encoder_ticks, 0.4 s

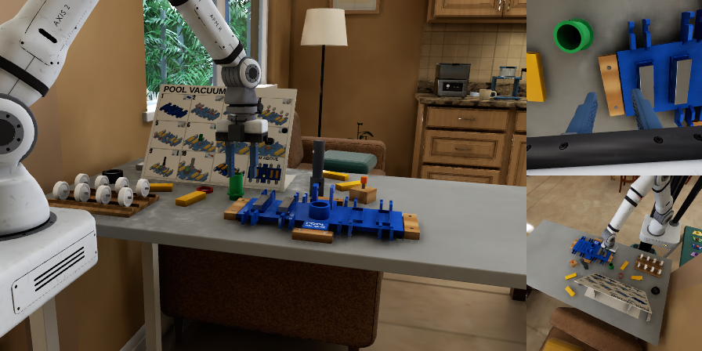R joints 38 29 109 -4 43 -28, 450 -312 912, -4 -3 -100, -11 -99 3, 44. Torso joints 483. Base. Camera -575 -564 1169, 95 19 -24, 20 -98 2
2475,2378,3289,2005,2534,1727,44,483,0,0,2048

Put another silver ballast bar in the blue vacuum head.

2356,2349,3328,2025,2541,1834,44,483,0,0,2048
